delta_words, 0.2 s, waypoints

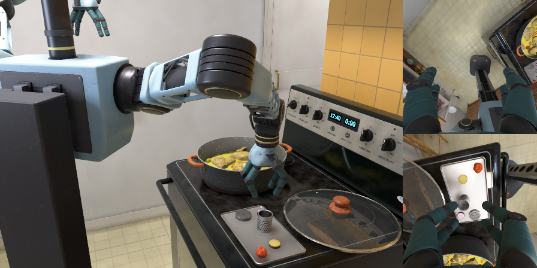R 158 462 834, -1 100 5, -99 0 -17, 42, tips 19 -29 131, 19 29 131, -19 29 131, -19 -29 131. L -410 75 1311, 0 100 0, 94 0 -34, 112, tips 19 66 131, 19 -66 131, -19 -66 131, -19 66 131. Base. Camera 1535, -1 34 94, 100 2 0

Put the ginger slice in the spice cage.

R right 10 down 32 near 10 open 1t500500500i500501500m500501500r500499500 L right 0 tipaway 0 B500500500
